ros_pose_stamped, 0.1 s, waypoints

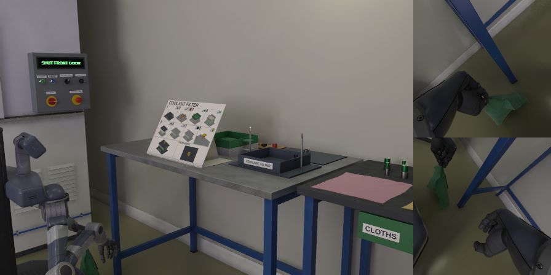R 334 -178 323, 0 0 -100, 86 50 0, 31, tips 15 23 125, 21 70 125, 4 69 125, -12 70 122, -28 72 109. L 380 148 275, 6 -1 -100, -100 4 -6, 0, tips 17 -39 123, 22 -51 126, 4 -46 125, -12 -47 122, -27 -49 109. Base. Camera -542 -1869 1270, 68 72 -17, 72 -69 -1
right_pose: {position: {x: 0.3343, y: -0.1777, z: 0.3230}, orientation: {x: -0.499, y: -0.867, z: 0.000, w: 0.000}}
right_gripper: {position: 0.0310}
right_thumb: {thumb_x: 0.0152, thumb_y: 0.0235, thumb_z: 0.1246}
right_index: {index_x: 0.0209, index_y: 0.0695, index_z: 0.1252}
right_middle: {middle_x: 0.0037, middle_y: 0.0695, middle_z: 0.1254}
right_ring: {ring_x: -0.0124, ring_y: 0.0701, ring_z: 0.1219}
right_little: {little_x: -0.0275, little_y: 0.0721, little_z: 0.1094}
left_pose: {position: {x: 0.3801, y: 0.1484, z: 0.2745}, orientation: {x: -0.692, y: 0.722, z: -0.024, w: 0.019}}
left_gripper: {position: 0.0000}
left_thumb: {thumb_x: 0.0169, thumb_y: -0.0385, thumb_z: 0.1226}
left_index: {index_x: 0.0215, index_y: -0.0511, index_z: 0.1259}
left_middle: {middle_x: 0.0041, middle_y: -0.0461, middle_z: 0.1249}
left_ring: {ring_x: -0.0125, ring_y: -0.0466, ring_z: 0.1220}
left_little: {little_x: -0.0271, little_y: -0.0488, little_z: 0.1092}
base: {forward: 0.0000, left: 0.0000, turn_left: 0.000}

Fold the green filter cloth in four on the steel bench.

right_pose: {position: {x: 0.3342, y: -0.1778, z: 0.3228}, orientation: {x: -0.501, y: -0.865, z: -0.004, w: 0.006}}
right_gripper: {position: 0.0315}
right_thumb: {thumb_x: 0.0154, thumb_y: 0.0235, thumb_z: 0.1247}
right_middle: {middle_x: 0.0038, middle_y: 0.0700, middle_z: 0.1248}
right_ring: {ring_x: -0.0123, ring_y: 0.0697, ring_z: 0.1218}
right_little: {little_x: -0.0280, little_y: 0.0718, little_z: 0.1093}
left_pose: {position: {x: 0.3787, y: 0.1487, z: 0.2860}, orientation: {x: -0.681, y: 0.731, z: -0.029, w: 0.022}}
left_thumb: {thumb_x: 0.0217, thumb_y: -0.0759, thumb_z: 0.1001}
left_index: {index_x: 0.0173, index_y: -0.0235, index_z: 0.1107}
left_middle: {middle_x: 0.0050, middle_y: -0.0341, middle_z: 0.1180}
left_ring: {ring_x: -0.0125, ring_y: -0.0465, ring_z: 0.1220}
left_little: {little_x: -0.0270, little_y: -0.0488, little_z: 0.1092}
